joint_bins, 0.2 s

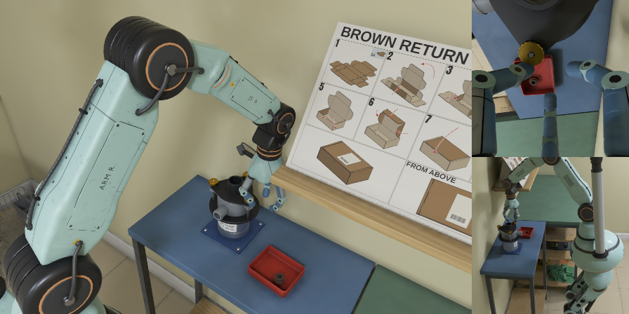R joints 12 23 101 2 49 26, 472 -103 174, 0 0 -100, 78 -63 0, 44, tips 0 -30 146, 26 15 147, -26 15 147. Torso joints 291. Base. Camera -158 -442 834, 66 46 -59, 59 -81 4

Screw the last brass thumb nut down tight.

122 129 127 127 128 135 79 128 128 128 128 128 128 128 128 128 128 128 128 128
